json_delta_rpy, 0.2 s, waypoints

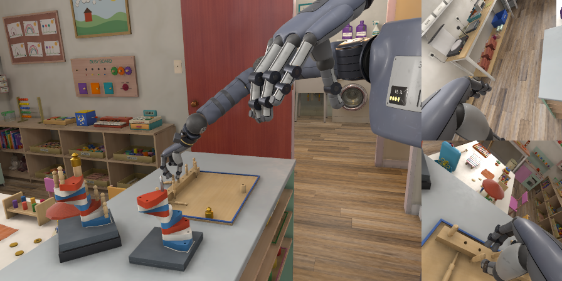R 544 -590 104, 0 0 -100, 71 -71 0, 20, tips 15 29 125, 24 64 125, 6 64 125, -10 40 66, -21 39 59. L 520 178 466, 0 0 -100, -100 0 0, 96, tips 15 12 123, 21 -106 124, 4 -106 125, -13 -107 122, -28 -104 102. Base. Camera 760 546 541, -30 -92 -26, -95 32 -5

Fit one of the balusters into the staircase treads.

{"right": {"position": {"x": -0.1, "y": -0.1, "z": -3.2}, "grip": 0.20, "thumb": {"thumb_x": -0.1, "thumb_y": 0.4, "thumb_z": 0.1}, "index": {"index_x": 0.5, "index_y": -0.1, "index_z": 0.5}, "middle": {"middle_x": 0.0, "middle_y": -0.1, "middle_z": 0.0}, "ring": {"ring_x": -0.1, "ring_y": 0.0, "ring_z": 0.0}, "little": {"little_x": 0.3, "little_y": 0.0, "little_z": 0.1}}, "left": {"position": {"x": -0.2, "y": -0.1, "z": -0.1}}}
